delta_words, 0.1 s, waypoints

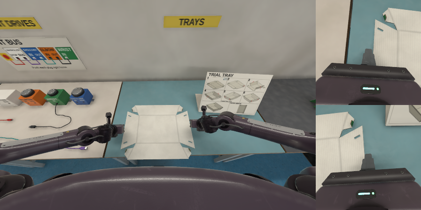R 249 653 324, -1 88 48, 100 0 1, 0. L -257 658 301, 0 82 57, 100 -1 1, 0. Base. Head 0 54. Camera 704, 0 81 59, 100 0 0

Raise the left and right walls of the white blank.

R right 5 down 5 near 15 tipaway 5 open 1 L down 1 away 1 tipaway 0 open 1 B500500501 E501500
